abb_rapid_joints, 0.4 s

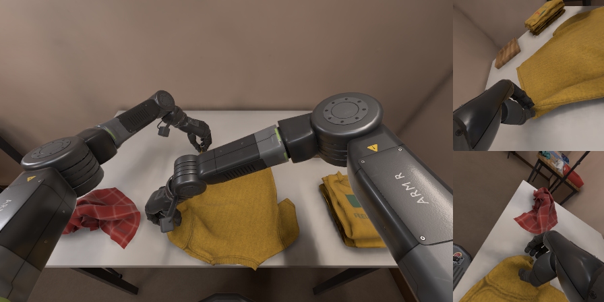R joints 97 -1 -115 93 83 -34 21, 350 167 809, -7 -9 -99, 17 98 -10, 37, tips 15 21 124, 21 73 126, 4 72 126, -12 73 121, -28 75 109. L joints 80 17 -82 40 116 -67 -73, 622 94 827, 0 -4 -100, -9 100 -4, 0, tips 15 -39 125, 21 -54 126, 6 -52 127, -13 -47 122, -28 -49 109. Torso joints 257. Base. Head 0 42. Camera 113 2 1347, 69 0 -72, 0 -100 0
T_ROB_R: MoveAbsJ [96.5,-1.4,-114.7,93.4,82.7,-34.4,20.8], vmax, fine, tool0;
T_ROB_R: g_MoveTo 36.7;
T_ROB_R: Set_thumb [15.0,20.9,124.4];
T_ROB_R: Set_index [21.2,72.7,125.6];
T_ROB_R: Set_middle [4.2,72.4,125.6];
T_ROB_R: Set_ring [-12.3,73.0,121.5];
T_ROB_R: Set_little [-27.7,75.3,108.7];
T_ROB_L: MoveAbsJ [80.5,17.5,-82.0,40.2,116.2,-66.8,-72.6], vmax, fine, tool0;
T_ROB_L: g_MoveTo 0.0;
T_ROB_L: Set_thumb [14.9,-39.1,125.3];
T_ROB_L: Set_index [20.8,-53.9,126.0];
T_ROB_L: Set_middle [5.5,-51.6,126.6];
T_ROB_L: Set_ring [-12.7,-46.9,121.8];
T_ROB_L: Set_little [-27.8,-48.7,109.3];
Set_torso [257.0];
Set_base [0.0,0.0,0.0];
Set_head [0.0,41.9];

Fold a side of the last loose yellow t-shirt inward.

T_ROB_R: MoveAbsJ [96.3,-1.5,-114.8,93.4,82.1,-34.2,21.3], vmax, fine, tool0;
T_ROB_R: g_MoveTo 26.8;
T_ROB_R: Set_thumb [15.0,25.9,124.4];
T_ROB_R: Set_index [21.2,66.7,125.6];
T_ROB_R: Set_middle [4.2,66.4,125.6];
T_ROB_R: Set_ring [-12.3,68.0,121.5];
T_ROB_R: Set_little [-27.7,69.3,108.8];
T_ROB_L: MoveAbsJ [80.4,17.5,-81.9,40.2,116.2,-66.8,-72.7], vmax, fine, tool0;
T_ROB_L: Set_thumb [20.6,-83.3,99.5];
T_ROB_L: Set_index [19.5,-30.0,114.1];
T_ROB_L: Set_middle [4.9,-36.9,118.7];
T_ROB_L: Set_ring [-12.7,-47.4,121.8];
Set_base [0.0,0.1,0.0];
Set_head [-0.2,41.9];
